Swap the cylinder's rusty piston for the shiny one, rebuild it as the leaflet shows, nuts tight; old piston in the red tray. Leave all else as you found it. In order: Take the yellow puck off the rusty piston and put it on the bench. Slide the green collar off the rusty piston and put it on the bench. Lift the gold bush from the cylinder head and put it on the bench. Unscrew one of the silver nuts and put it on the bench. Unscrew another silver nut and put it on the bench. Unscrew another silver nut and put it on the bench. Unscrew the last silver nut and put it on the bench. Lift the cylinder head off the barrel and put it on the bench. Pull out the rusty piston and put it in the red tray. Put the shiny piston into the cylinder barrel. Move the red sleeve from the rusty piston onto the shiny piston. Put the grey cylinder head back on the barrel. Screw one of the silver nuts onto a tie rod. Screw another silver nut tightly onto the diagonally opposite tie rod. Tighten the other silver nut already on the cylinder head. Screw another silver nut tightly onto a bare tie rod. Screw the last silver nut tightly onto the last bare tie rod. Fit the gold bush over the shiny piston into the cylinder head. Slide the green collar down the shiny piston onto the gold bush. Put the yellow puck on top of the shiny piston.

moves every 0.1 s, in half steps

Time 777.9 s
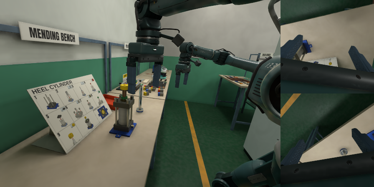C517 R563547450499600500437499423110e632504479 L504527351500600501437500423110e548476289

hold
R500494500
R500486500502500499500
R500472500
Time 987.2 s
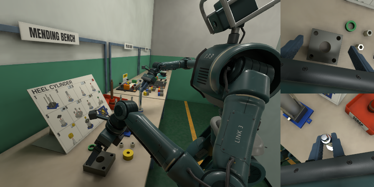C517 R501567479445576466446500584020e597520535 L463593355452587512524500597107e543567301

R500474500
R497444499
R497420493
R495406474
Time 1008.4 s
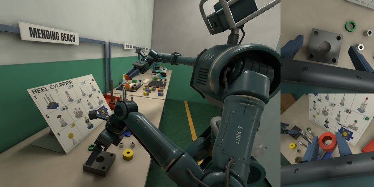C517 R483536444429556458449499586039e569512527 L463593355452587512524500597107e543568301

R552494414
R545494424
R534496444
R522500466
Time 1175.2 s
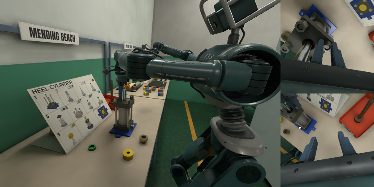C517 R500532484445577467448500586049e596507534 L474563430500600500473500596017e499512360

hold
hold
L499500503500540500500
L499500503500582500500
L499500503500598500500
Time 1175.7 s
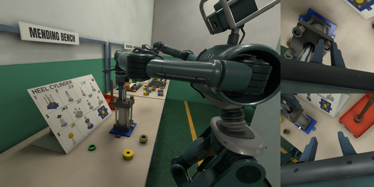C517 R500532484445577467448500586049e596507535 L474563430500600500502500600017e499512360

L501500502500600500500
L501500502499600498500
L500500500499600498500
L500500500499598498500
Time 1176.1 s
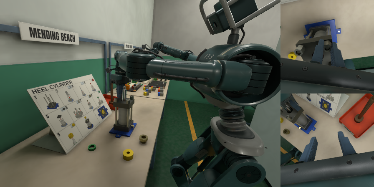C517 R500532484445577467448500586049e596507535 L474563431499600500568500573017e499512360

L500500500499598498500
L500498500499600498500
L498498501499598498500
L498498501497598499500
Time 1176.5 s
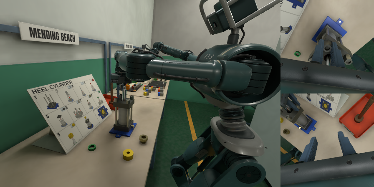C517 R500532484445577467448500586049e596507535 L474563431500600501600500508017e499512360

L497498499497598499500
L497498499497598499500
L497498499497592499500
L497498499498558501500
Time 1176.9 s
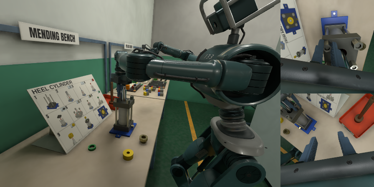C517 R500532484445577467448500586049e596507535 L474563431500600501585500448017e499512360

L496498500498522501500
hold
hold
L496498500498516501500
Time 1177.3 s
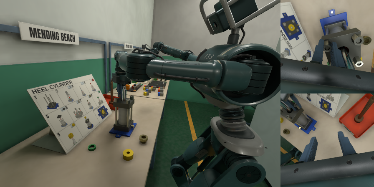C517 R500532484445577467448500586049e596507535 L475563431500600501574500433017e499512360

L496498500498534501500
L496498500498544501500
L496498500498544501500
L496498500498544501500
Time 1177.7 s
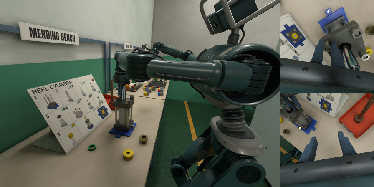C517 R500532484445577467448500586049e596507535 L475563431500600501552500414017e499512360

L496498500498544501500
L496498502498542501500
L496498502498542501500
L496498502498544501500
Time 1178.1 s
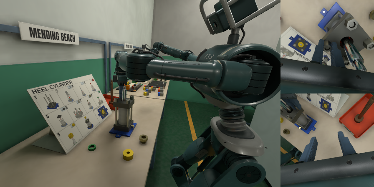C517 R500532484445577467448500586049e596507534 L475563431500600501521501402017e499512360

L496498502498544501500
L496498502498544501500
L496498502497544499500
L500500500500494500500
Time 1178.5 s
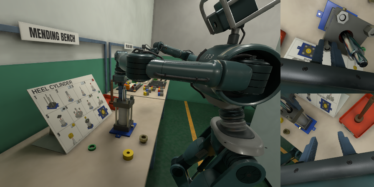C517 R500532484445577467448500586049e596507535 L475563430500600500489500401017e499512360

hold
hold
hold
hold
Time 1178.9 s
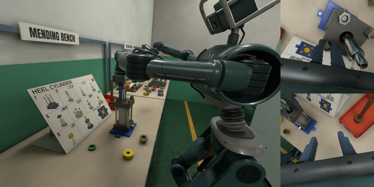C517 R500532484445577467448500586049e596507535 L475563430500600500499500400017e499512360

L498500501500520500500
L500500500500538500500
L500500500500532500500
hold
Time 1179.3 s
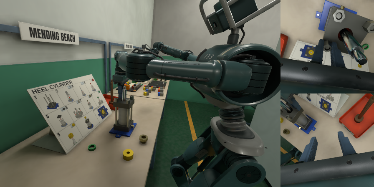C517 R500532484445577467448500586049e596507535 L475563430500600500482501402017e499512360

hold
hold
L501500502500504500510
hold
hold
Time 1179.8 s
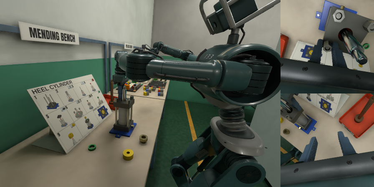C517 R500532484445577467448500586049e596507535 L475563431500600501481501402026e499512360

hold
L499494498
L499480498
L499456498
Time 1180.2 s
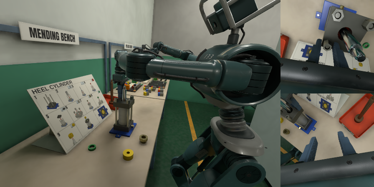C517 R500532484445577467448500586049e596507535 L475561431500600501480501402027e499511360

L501428497
L508410492
L516402482
L529414466498500501528
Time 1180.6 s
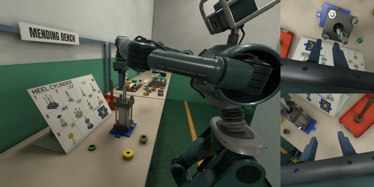C517 R500532484445577467448500586049e596507535 L476543429500600501480501402027e500502358

L543444448e500462445
L557482436e500474421
L564516426e499498409
L566544425501502497500e500518410
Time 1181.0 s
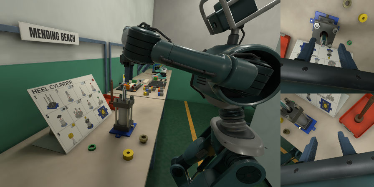C517 R500532484445577467448500586049e596507535 L488537416499600500480500402055e500497343

L565562428
L557574436
L550586445
L543594453
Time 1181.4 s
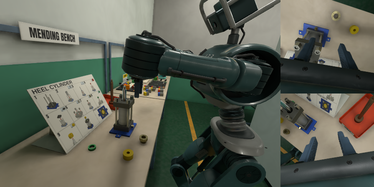C517 R500532484445577467448500586049e596507535 L500553402500600501479501402055e501505327

L537600460
L528604470500502500500
L521606478
L515604485
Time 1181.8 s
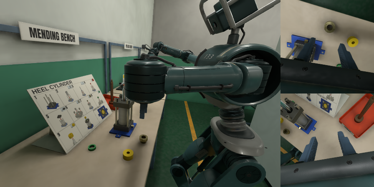C517 R500532484445577467448500586049e596507535 L506575395500600500478500402055e503516320

L509598490
L505580496
L502554499
L500528500
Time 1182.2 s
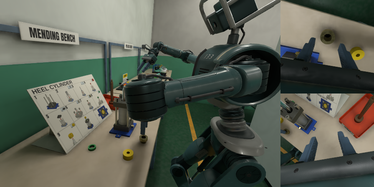C517 R500532484445577467448500586049e596507535 L508591394500600500479500402055e503525320

hold
hold
hold
L500508500
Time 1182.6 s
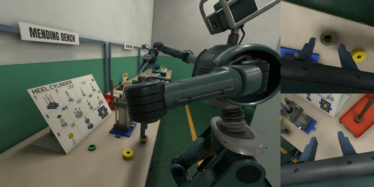C517 R500532484445577467448500586049e596507535 L508594394500600500479500402055e504526320

L500520500
L502534499
L500542500
L500538500
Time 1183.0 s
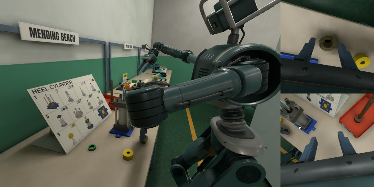C517 R500532484445577467448500586049e596507535 L508601393500600500479500402055e504529320

L501526502
L501512502
hold
hold
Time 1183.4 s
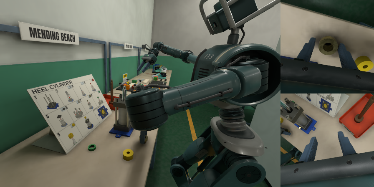C517 R500532484445577467448500586049e596507535 L508604394500600500479500402055e504531321

L500500500500500500460
L500500500500500500460
L500500500500500500460
L500500500500500500460
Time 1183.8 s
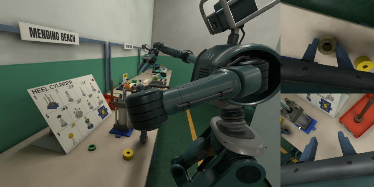C517 R500532484445577467448500586049e596507535 L508604394500600500479500402042e504531321

L500500500500500500490
L500500500500500500490
L500500500500500500490
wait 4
L500488500
L500472500
L498448501
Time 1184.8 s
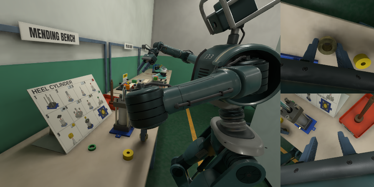C517 R500532484445577467448500586049e596507535 L508600394500600500479500402041e504530321

L496426502
L495408502
L492398506
L487398510499502498500
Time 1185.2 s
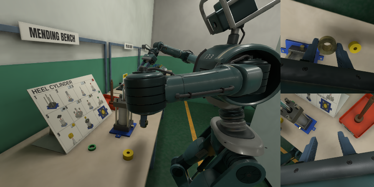C517 R500532484445577467448500586049e596507535 L506580395500600500478500402041e503521320

L481400517
L475402522
L470404526
L465408530
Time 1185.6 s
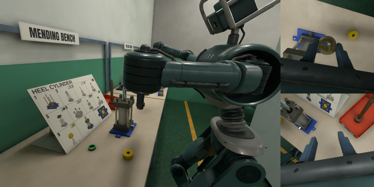C517 R500532484445577467448500586049e596507535 L501558399501600500477501403041e501511324

L459412535499502503500
L453418542
L448424547
L441430550500500500500
